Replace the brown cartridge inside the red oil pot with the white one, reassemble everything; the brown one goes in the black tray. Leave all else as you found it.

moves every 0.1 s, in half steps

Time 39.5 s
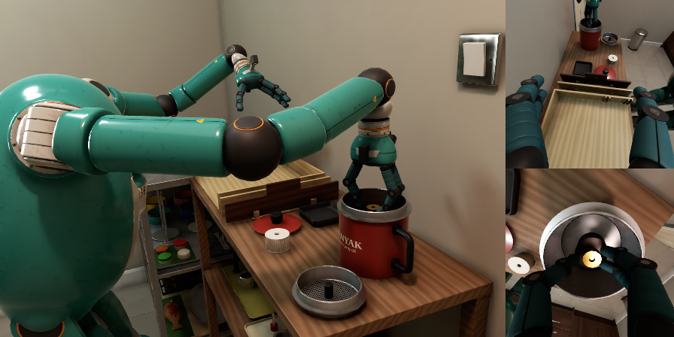C518 R552583452500600500568500427030t500476645i512523646m488522646e495536405 L503545564532556424408499461126t500575645i512426647m488426647e420552611

R503500500500612500500
R500502500500612500500
R502500501500604500500
R502500501500564500500
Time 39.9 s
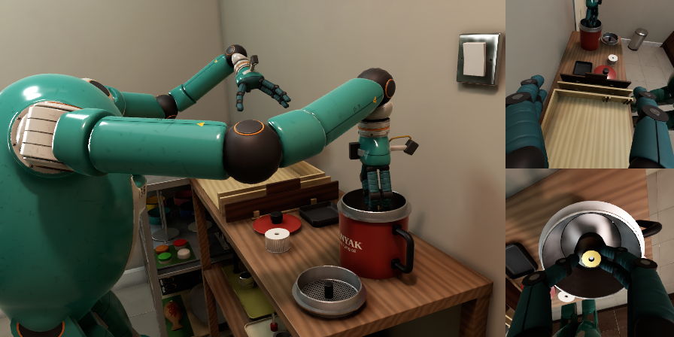C518 R552583452500600500493500400030t500476645i512523646m488522646e495538406 L503545564532556424408499461126t500575645i512426647m488426647e420552611

R500500500500524500500
hold
hold
Rt500503500i500496500m500497500
Rt500504500m500496500
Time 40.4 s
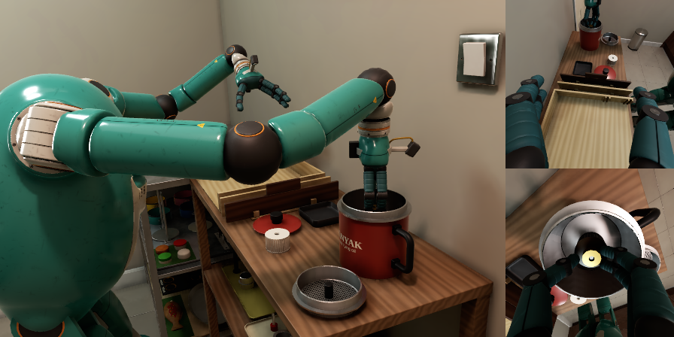C518 R552583452500600500483500402027t500477645i512522646m488521646e495538406 L503545564532556424408499461126t500575645i512426647m488426647e420552611

Ri500496500
Rt500504500i500499500m500496500
Rt500504500i500501500m500496500
Rt500499500i500499500m500501500
Rt500506498i500494499m500496499
Rt500513494i500488496m500490496
Rt500518492i500485495m500485495
R500502500t500512496i500490497m500491497
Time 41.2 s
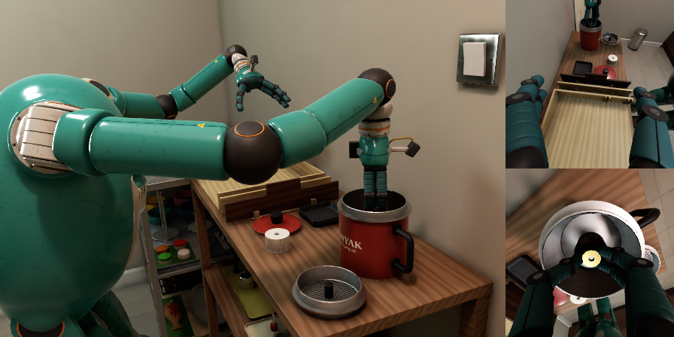C518 R552583452500600500483500401019t500482644i512519646m488517646e495538406 L503545564532556424408499461126t500575645i512426647m488426647e420552611

R500502500500492500500i500490497
R500502500500454500500e500490497
R500502500500412500500
R498502499500392500500t500513495i500488496m500490497
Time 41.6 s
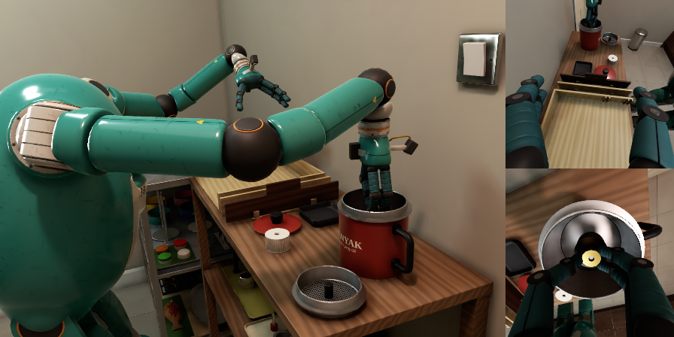C518 R552583452500600500516500401019t500482645i512519646m488517646e494537405 L503545564532556424408499461126t500575645i512426647m488426647e420552611

R498502499500388500500
R498502499500388500500t500515493i500486495m500489496
R500502500499388502500t500517493i500485495m500488496
R500502500499388502500
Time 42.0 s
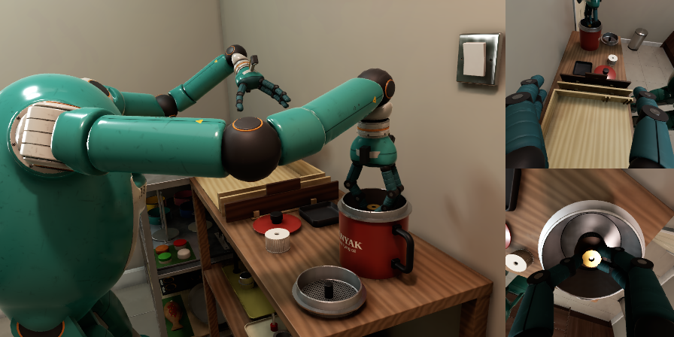C518 R552583451500600500584500446018t500483644i512519646m488517646e494536405 L503545564532556424408499461126t500575645i512426647m488426647e420552611

R500500500500388500500e499490494
R498500499500388500500
R498502499500388500500
R500502500500388500500
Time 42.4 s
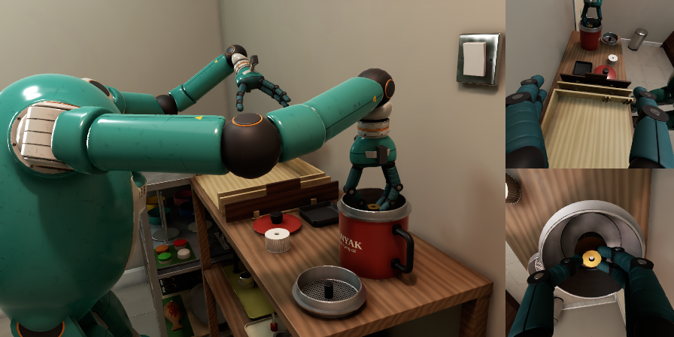C518 R552583451500600500596500526018t500483644i512519646m488517646e494535404 L503545564532556424408499461126t500575645i512426647m488426647e420552611

R501500498499388502500
R501500498499388502500
R500502500499388502500e501490498
R501500498500388500500
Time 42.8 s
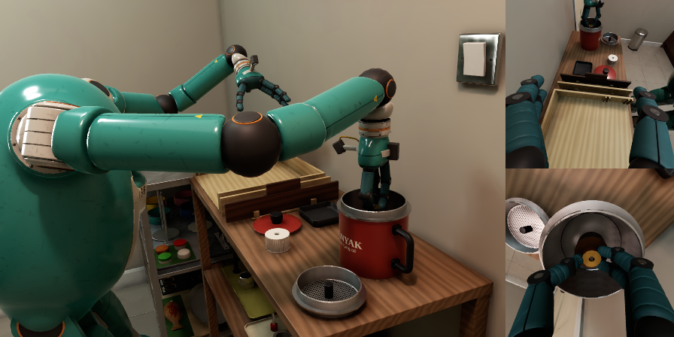C518 R552583451500600500545500589018t500483644i512519646m488517646e494534404 L503545564532556424408499461126t500575645i512426647m488426647e420552611

R501500498500388500500
R502500501499388502500
R502500501499388502500
R502500501500388500500
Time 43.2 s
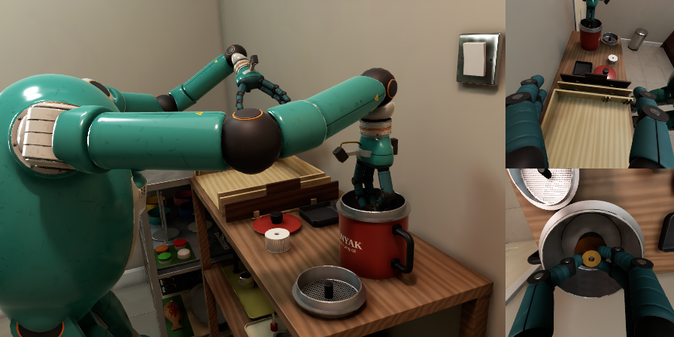C518 R553583451500600500464500593018t500483645i512519646m488517646e495533404 L503545564532556424408499461126t500575645i512426647m488426647e420552611

R500500500500388500500
R500500500500388500500e500492500
R502500501500390500500
R502502501498390499500
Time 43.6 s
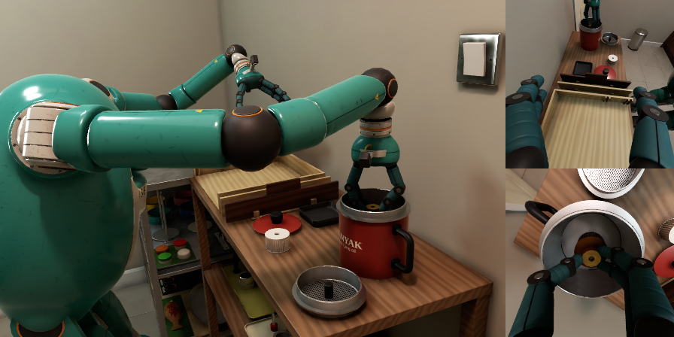C518 R553583451500600500407500536018t500483645i512519646m488517646e495532405 L503545564532556424408499461126t500575645i512426647m488426647e420552611

R502502501498396499500
R500500500500434500500
R501500498500476500500
hold
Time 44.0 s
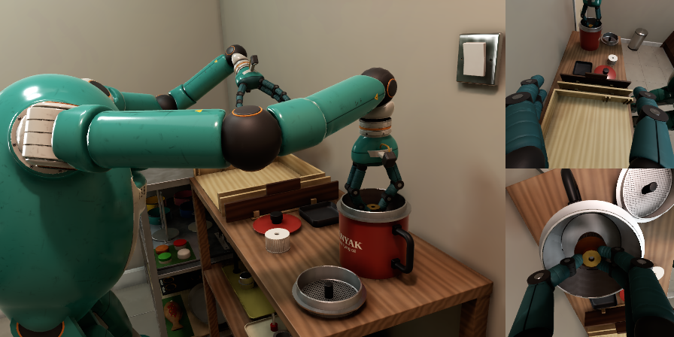C518 R553583451500600500401500487018t500483645i512519646m488517646e495532405 L503545564532556424408499461126t500575645i512426647m488426647e420552611

hold
R500500500t500512495i500489496m500491497
Rt500504499i500496499m500497499
R501498498t500499500i500501500m500501500
R501498498500508500500t500498500i500502500m500502500
R500498497500546500500t500497500i500503500m500503500
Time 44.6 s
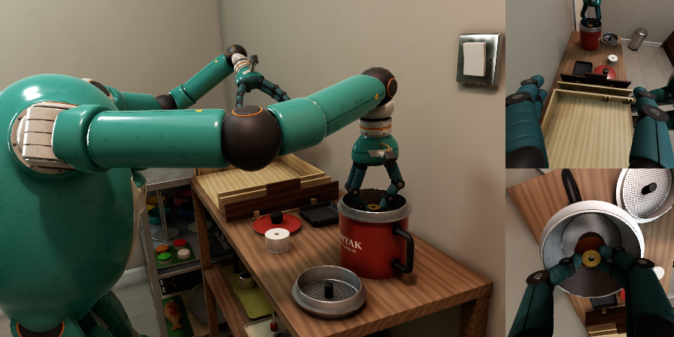C518 R553583451500600500401500489022t500481645i512521647m488519646e495532405 L503545564532556424408499461126t500575645i512426647m488426647e420552611

R500498497500588500500e500496497
R500500497500606500500m500502500
R498500499500610500500i500500499m500501500
R498500499501612498500i500499500
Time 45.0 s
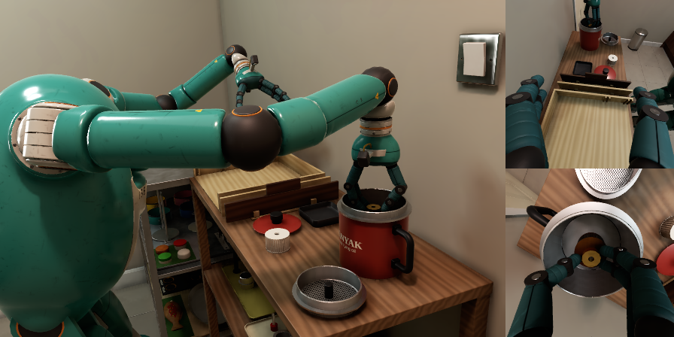C518 R553582450500600500418500558026t500479645i512523646m488521646e495532404 L503545564532556424408499461126t500575645i512426647m488426647e420552611

R498502499501612498500t500499500i500499500m500501500
R498502499500612500500t500498500i500501500e498500499
R497500500500610500500i500501500m500502500
R499498502500610500500t500498500
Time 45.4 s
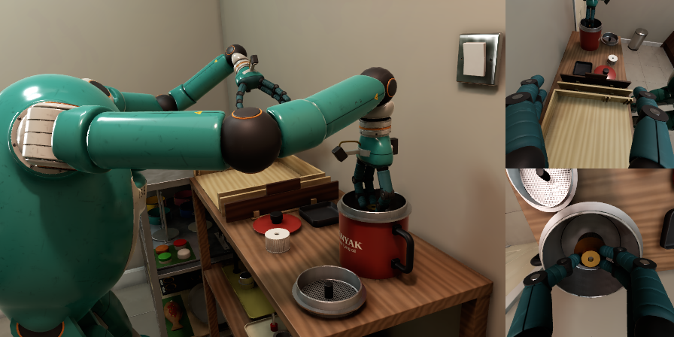C518 R552582450500600500488500599028t500477645i512522646m488522646e494533404 L503545564532556424408499461126t500575645i512426647m488426647e420552611

R498502499502612501500
R497500500500612500500
R497500500500612500500e498500499
R499500502501612498500
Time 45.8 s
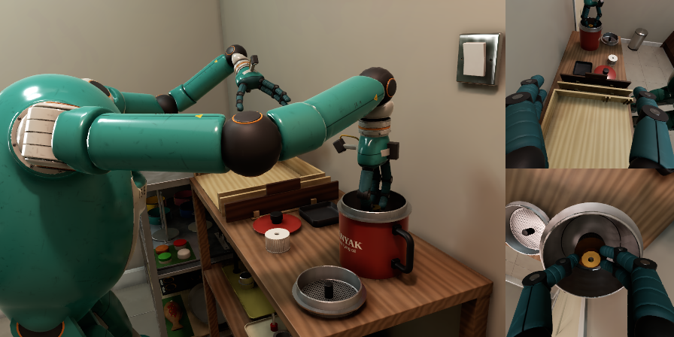C518 R552583450499600500566500575030t500476645i512523646m488523646e494534404 L503545564532556424408499461126t500575645i512426647m488426647e420552611

R499500502501612498500
R499502502500610500500
R500500503500610500500
R500500503500612500500e500498503
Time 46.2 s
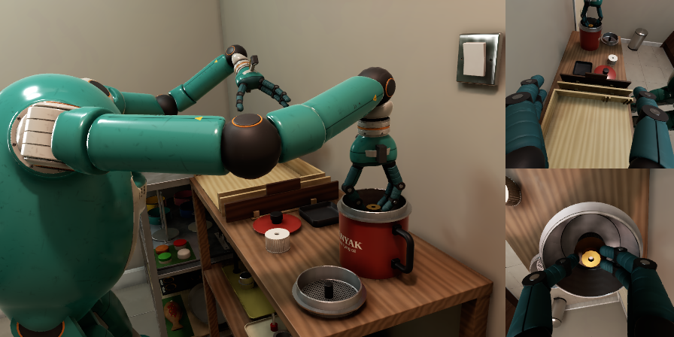C518 R552582451500600500600500502030t500476645i512523646m488523646e494535404 L503545564532556424408499461126t500575645i512426647m488426647e420552611

R500500503500612500500
R502498501500612500500
R500502503500612500500
R502502501500612500500
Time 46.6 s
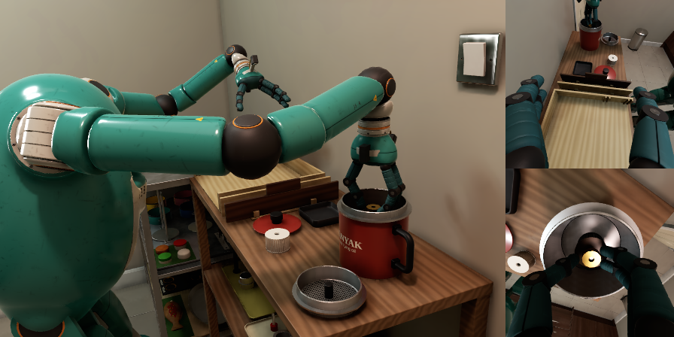C518 R552583451500600500569500427030t500476645i512523646m488523646e494536405 L503545564532556424408499461126t500575645i512426647m488426647e420552611

R502500501501610498500e500502500
R503500500501610498500
R503500500500604500500
R500502500499566502500
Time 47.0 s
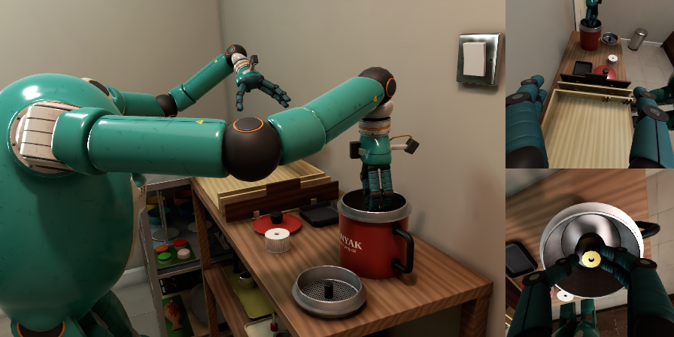C518 R552583451500600500494500400030t500476645i512523646m488523646e494537406 L503545564532556424408499461126t500575645i512426647m488426647e420552611

R499500502500524500500
hold
hold
Rt500503500i500497500m500497500
Rt500504500i500496500m500496500
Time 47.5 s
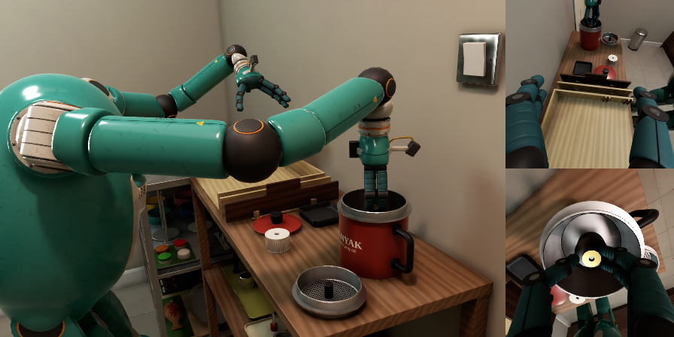C518 R552583451500600500484500401029t500476645i512522646m488523646e494537406 L503545564532556424408499461126t500575645i512426647m488426647e420552611

hold
Rt500504500i500496500m500496500
Rt500504500i500501500m500496500
Rt500504500m500496500
Rt500503499i500497499m500498499
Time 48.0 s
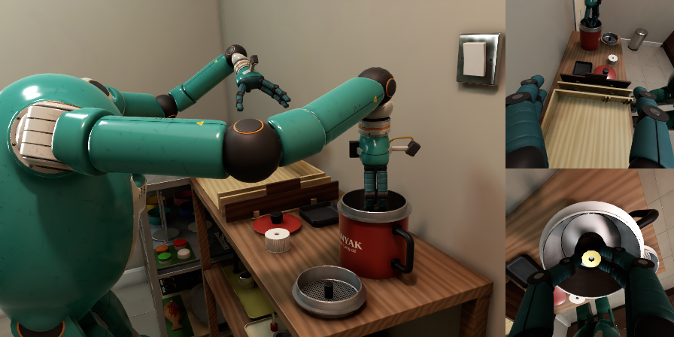C518 R552583451500600500484500401021t500482645i512520646m488519647e494537406 L503545564532556424408499461126t500575645i512426647m488426647e420552611

Rt500509496i500491497m500492497
Rt500509496
R500502500t500511496i500491498m500490497
R500502500500492500500t500511496i500491498m500490497
R500502500500456500500t500512495i500490497m500489496
R500502500500418500500t500513495i500489497
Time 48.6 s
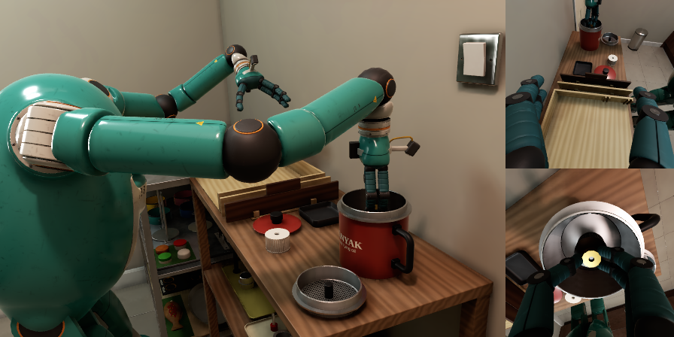C518 R552583451500600500498500400018t500483645i512519646m488518646e494537406 L503545564532556424408499461126t500575645i512426647m488426647e420552611

R498502499500398500500t500514494m500488496
R498502499500394500500t500516494i500487496m500487496e500490493
R500502500500394500500t500517492i500486495m500486495
R500500500500394500500t500517493
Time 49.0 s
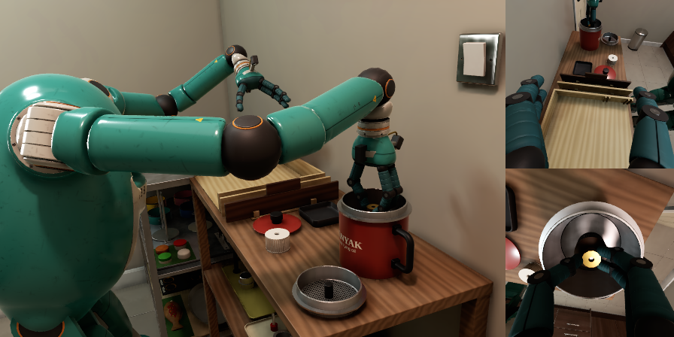C518 R552583451500600500568500427018t500483645i512518646m488517646e494536404 L503545564532556424408499461126t500575645i512426647m488426647e420552611

R498500499500394500500
R500502497500394500500
R500502497499394502500
R500500497499394502500
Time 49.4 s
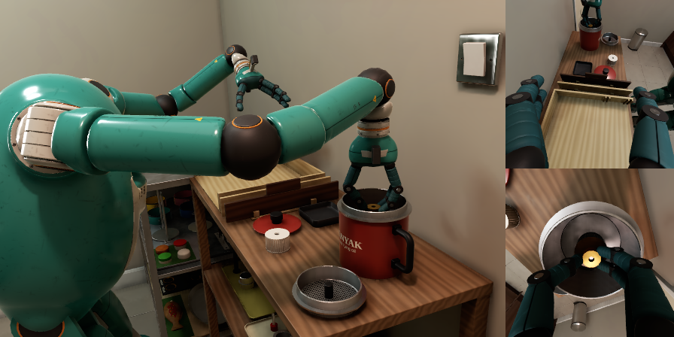C518 R552583451500600500600500498018t500483645i512518646m488517646e494535404 L503545564532556424408499461126t500575645i512426647m488426647e420552611

R501500498500394500500e500490497
R501500498500394500500
R501500498500394500500
R501500498499394502500
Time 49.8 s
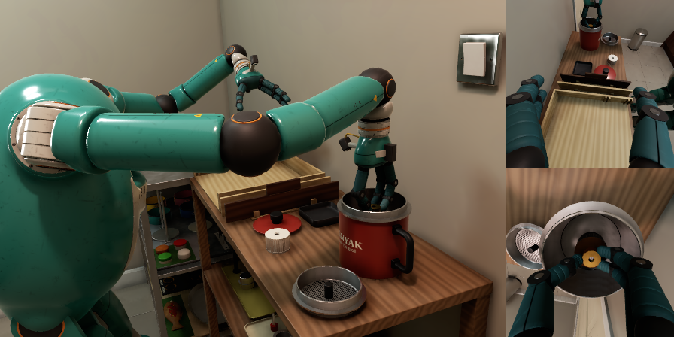C518 R552583450500600500572500570018t500483645i512518646m488517646e494534404 L503545564532556424408499461126t500575645i512426647m488426647e420552611

R501500498499394502500
R501500498500394500500
R501500498500394500500e501492498
R502500501500394500500
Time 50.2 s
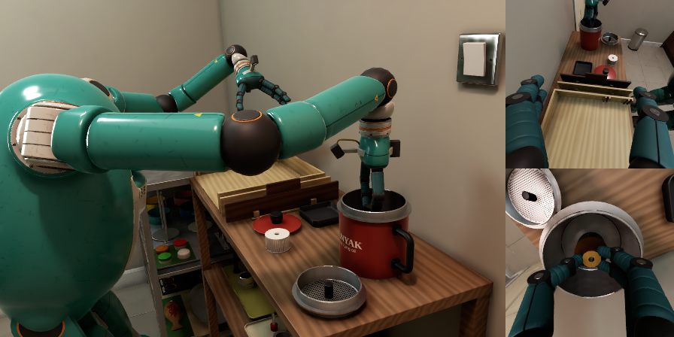C518 R552583450500600500501500600018t500483645i512518646m488517646e494533404 L503545564532556424408499461126t500575645i512426647m488426647e420552611

R502500501500394500500
R502500501500394500500
R502500501498394499500
R502500501498394499500
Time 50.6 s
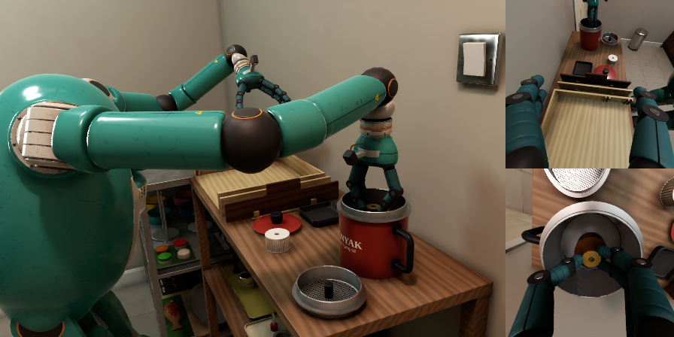C518 R553583451500600500429500571018t500483645i512518646m488517646e495533404 L503545564532556424408499461126t500575645i512426647m488426647e420552611

R502498501500394500500e500490503
R502498501500398500500
R502496501500422500500
R499496502499448502500
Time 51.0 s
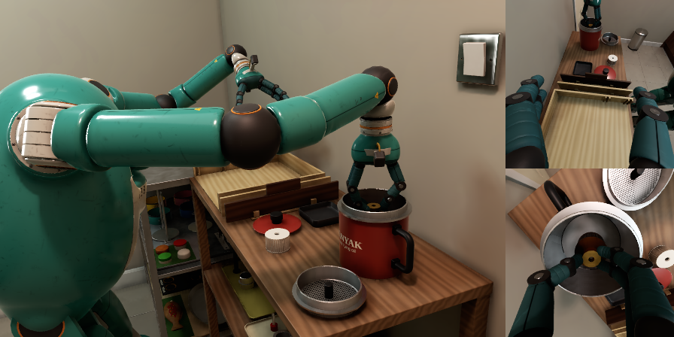C518 R553582451500600500400500508018t500483645i512518646m488517646e494531405 L503545564532556424408499461126t500575645i512426647m488426647e420552611

R499490502500464500500
R500492500500472500500
R500496500500484500500
R500498500
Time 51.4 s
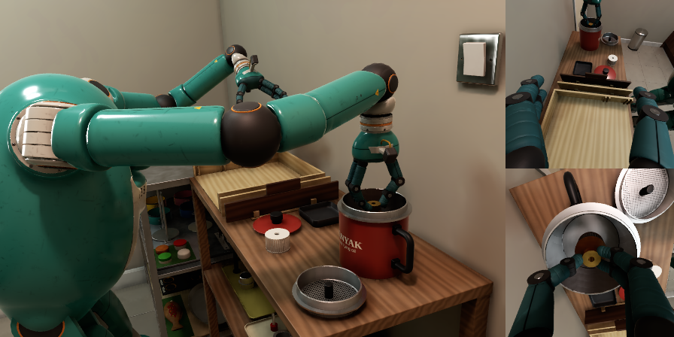C518 R553581451500600500401500486018t500483645i512518646m488517646e495531405 L503545564532556424408499461126t500575645i512426647m488426647e420552611

hold
hold
R500478500
R496456505
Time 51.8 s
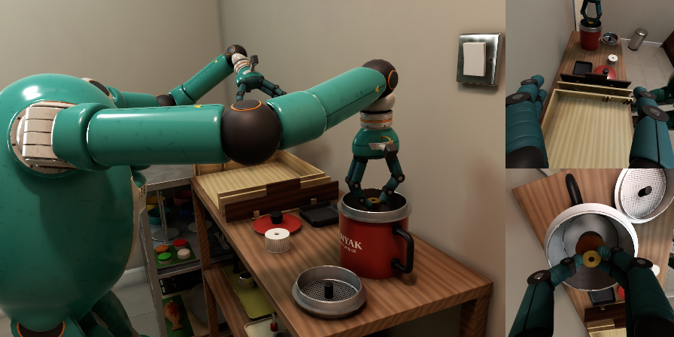C518 R553578451500600500401500486018t500483645i512518646m488517646e495530405 L503545564532556424408499461126t500575645i512426647m488426647e420552611

R479446522500498500500
R461454543500496500500
R445476561500494500500
R434504573500494500500e502502507
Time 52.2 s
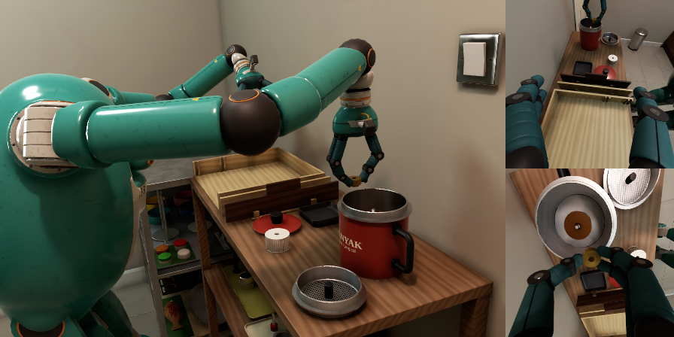C518 R543570461500600500401500483018t500483645i512518646m488517646e495527406 L503545564532556424408499461126t500575645i512426647m488426647e420552611

R436540570500494500500
R446564560500494500500
R457584548
R463592540500498500500
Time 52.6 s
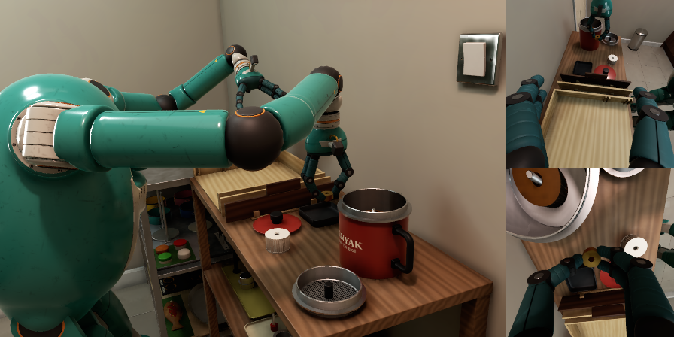C518 R532585473501600500402501480018t500483645i512518646m488517646e495533408 L503545564532556424408499461126t500575645i512426647m488426647e420552611

R467596535499496502500
R473594530
R483584520
R491572508
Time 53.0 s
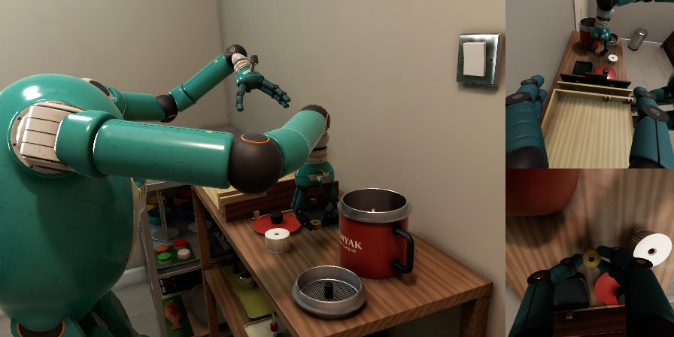C518 R527604479500600499402500478018t500483645i512518646m488517646e495544411 L503545564532556424408499461126t500575645i512426647m488426647e420552611

R498550503
R499532502
R501516498
R501506498
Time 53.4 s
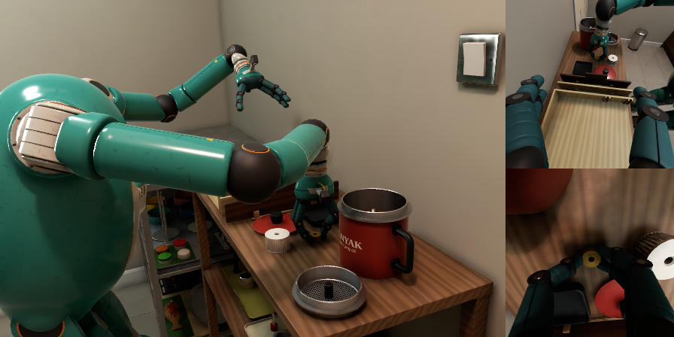C518 R526610479500600500402500478018t500483645i512518646m488517646e494548412 L503545564532556424408499461126t500575645i512426647m488426647e420552611

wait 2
Rt500509497i500493498m500493498
R500500500t500499500i500499500m500499500
R501498498t500498500i500501500m500501500
R501494498t500498500i500503500m500503500
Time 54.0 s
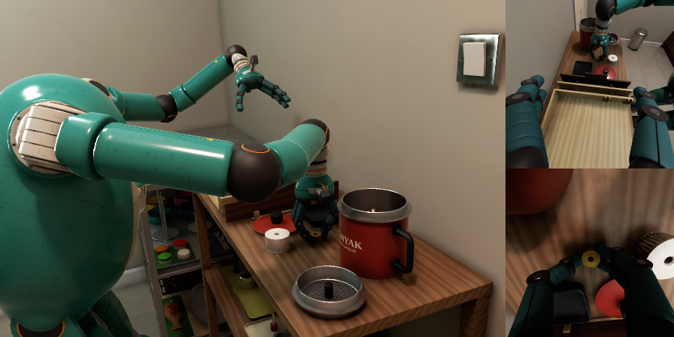C518 R526610479500600500402500478021t500480645i512519646m488518646e494548412 L503545564532556424408499461126t500575645i512426647m488426647e420552611

R500474500t500497500i500504500m500504500
R500448500t500492500i500509500m500509500e505468494
R507424490t500485500i500514500m500515500e505454489
R513412482
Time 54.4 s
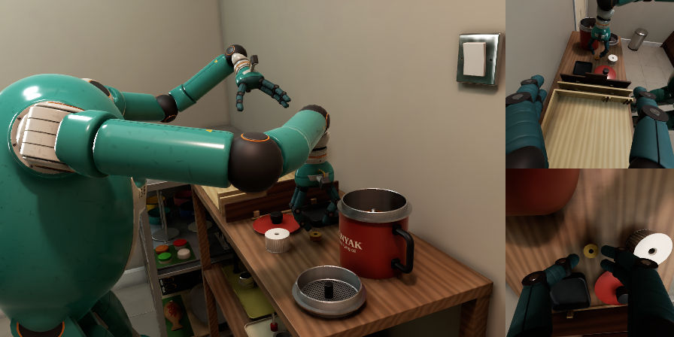C518 R527600478500600500402500478036t500473645i512527646m488526646e495542411 L503545564532556424408499461126t500575645i512426647m488426647e420552611

R523408475t500491500
R528410468
R530412465
R532416464i500501500
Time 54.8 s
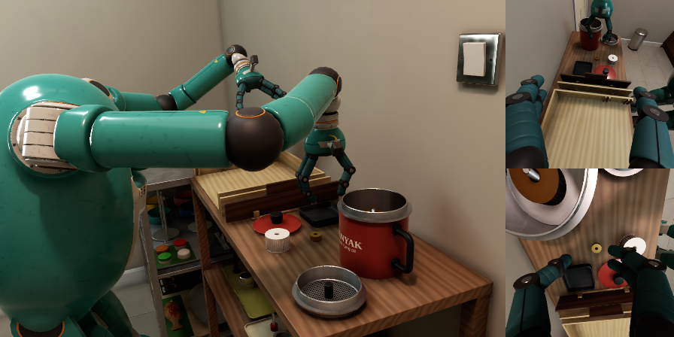C518 R533580472500600500402500478053t500465645i512534646m488535646e495532408 L503545564532556424408499461126t500575645i512426647m488426647e420552611

R542440454
R555466439
R562488429500500500500
R561500431
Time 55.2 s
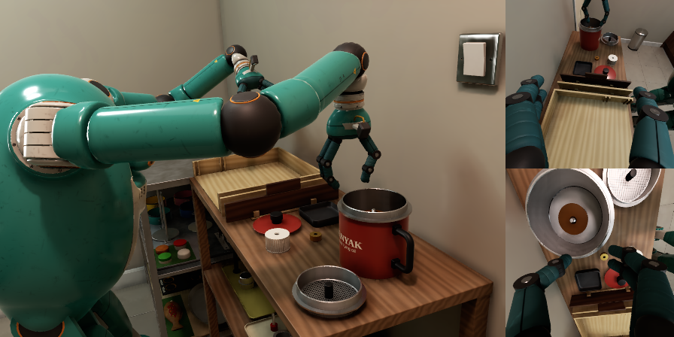C518 R544571460500600500402500478053t500464645i512535646m488535646e495527405 L503545564532556424408499461126t500575645i512426647m488426647e420552611

R549504444
R534504460
R520502480
hold
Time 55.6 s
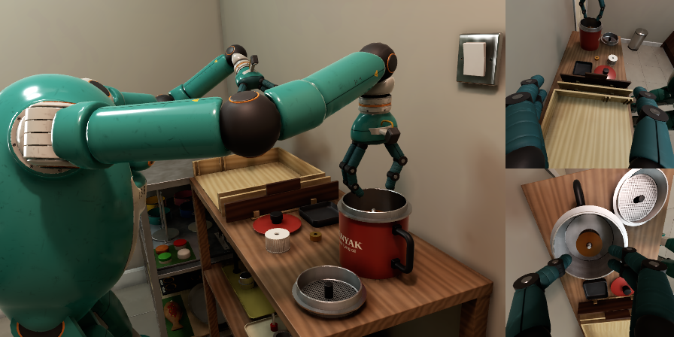C518 R552572450500600500402500478053t500464645i512535646m488535646e495527405 L503545564532556424408499461126t500575645i512426647m488426647e420552611

hold
hold
hold
hold
hold
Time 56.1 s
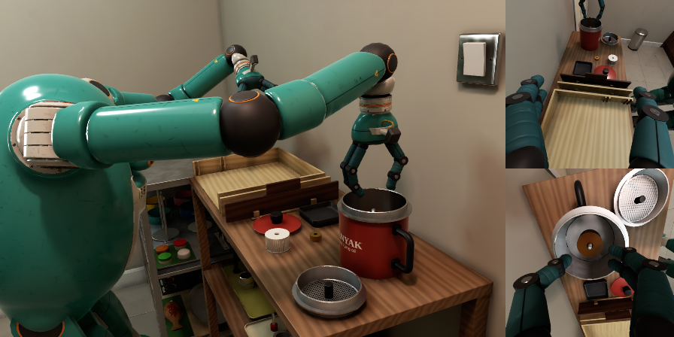C518 R553572451500600500402500478053t500464645i512535646m488535646e495527405 L503545564532556424408499461126t500575645i512426647m488426647e420552611

R500522500
R502544501502500501500e499516494
R500556503e499520494
R502550501
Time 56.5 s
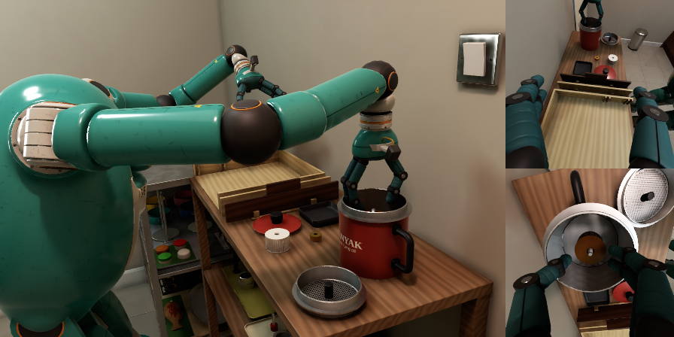C518 R553581451500600500402500478053t500464645i512535646m488535646e495530404 L503545564532556424408499461126t500575645i512426647m488426647e420552611

R500538500
R500526500
R500518500
R500516500
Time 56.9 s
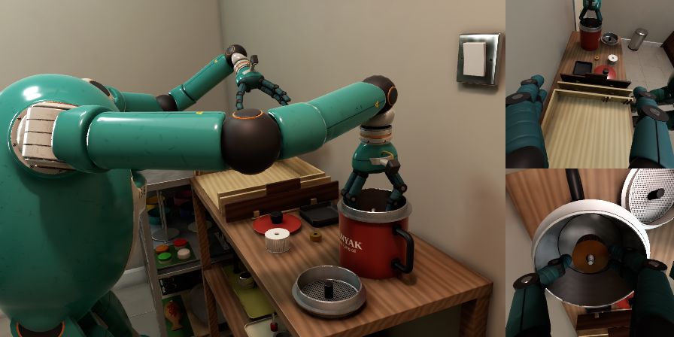C518 R553587451500600500402500478053t500465645i512535646m488535646e495533404 L503545564532556424408499461126t500575645i512426647m488426647e420552611

R500510500
hold
R500506500500500500500t500499500
hold
Rt500498501m500501501
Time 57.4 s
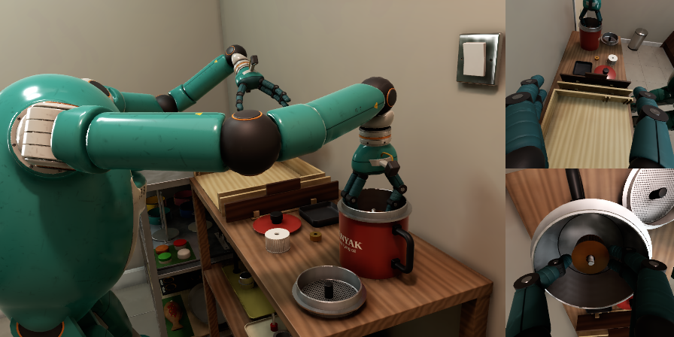C518 R553587451501600501402501478052t500465645i512534646m488534646e494534404 L503545564532556424408499461126t500575645i512426647m488426647e420552611

Rt500503500i500496500m500496500
Rt500505500i500495500m500495500
Ri500500501
Rt500502500i500499500m500499500
Rt500505499i500496499m500496499
